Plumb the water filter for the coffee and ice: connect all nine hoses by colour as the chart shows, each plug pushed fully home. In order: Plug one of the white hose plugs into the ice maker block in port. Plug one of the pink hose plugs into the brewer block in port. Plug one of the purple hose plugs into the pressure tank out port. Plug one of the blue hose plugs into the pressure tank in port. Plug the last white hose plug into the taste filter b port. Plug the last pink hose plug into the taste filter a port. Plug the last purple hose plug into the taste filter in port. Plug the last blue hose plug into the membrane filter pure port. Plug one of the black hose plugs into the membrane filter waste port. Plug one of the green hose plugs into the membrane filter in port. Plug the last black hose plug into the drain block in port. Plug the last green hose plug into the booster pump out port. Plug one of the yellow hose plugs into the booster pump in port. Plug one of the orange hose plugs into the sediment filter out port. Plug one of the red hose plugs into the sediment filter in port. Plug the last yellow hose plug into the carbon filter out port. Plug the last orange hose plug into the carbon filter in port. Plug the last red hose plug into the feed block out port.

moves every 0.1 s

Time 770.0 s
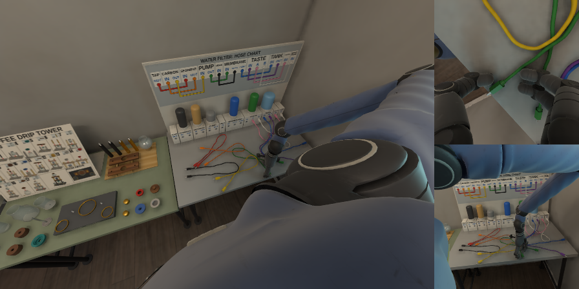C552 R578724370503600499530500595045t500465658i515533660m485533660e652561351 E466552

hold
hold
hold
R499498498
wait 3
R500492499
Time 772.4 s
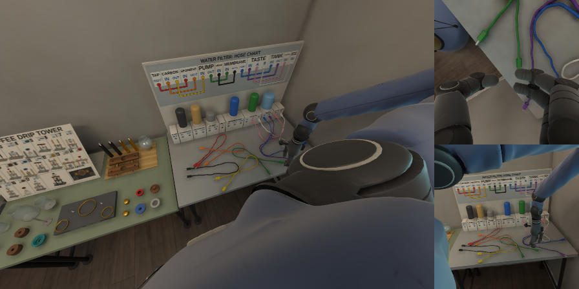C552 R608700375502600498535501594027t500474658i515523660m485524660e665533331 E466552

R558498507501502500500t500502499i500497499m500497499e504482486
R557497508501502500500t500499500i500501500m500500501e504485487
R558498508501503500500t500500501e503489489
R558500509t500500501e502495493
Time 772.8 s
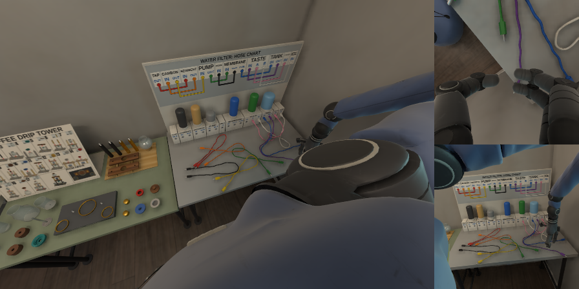C552 R634700379502600498538501592025t500475658i515523659m485523660e667525324 E466552

R554505508500502500500
R537522505500503500500
R519539502
R505537501501501499500
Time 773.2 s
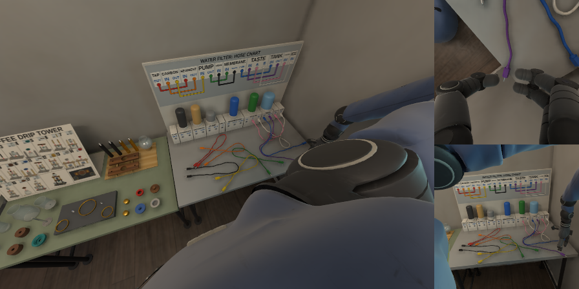C552 R651710382501600497541502591025t500475659i515523660m485523660e666529328 E466552

R500526500501501499500
R498512498
hold
hold
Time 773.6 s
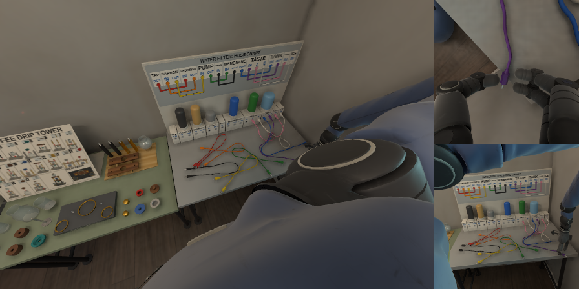C552 R651718382502600498542501591025t500475659i515523660m485523660e664534331 E466552

hold
R500500499
R499502499
R498503498501498499500
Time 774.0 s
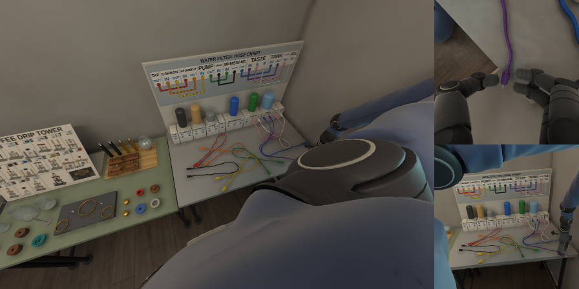C552 R651718382502600498542501591025t500475659i515523660m485523660e664534331 E466552

R498503498
R499503497500498500500
R499504497
R499504498
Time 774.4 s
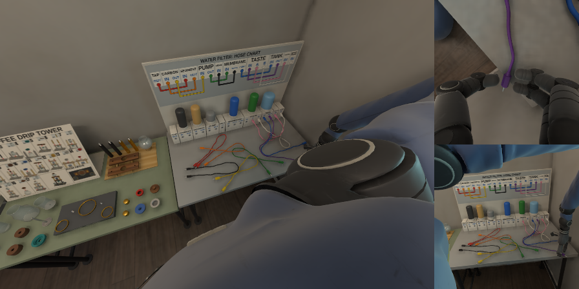C552 R651720381502600498539501592025t500475659i515523660m485523660e664536332 E466552

R500504499
R500504500
R499504500
R499503499
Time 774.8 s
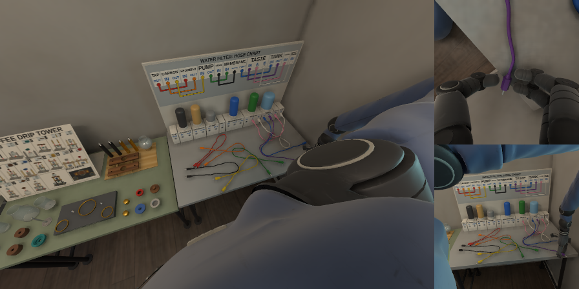C552 R651723381502600498539501592025t500475659i515523660m485523660e663538334 E466552

R499503499
R499504499
R500505499
R500504499
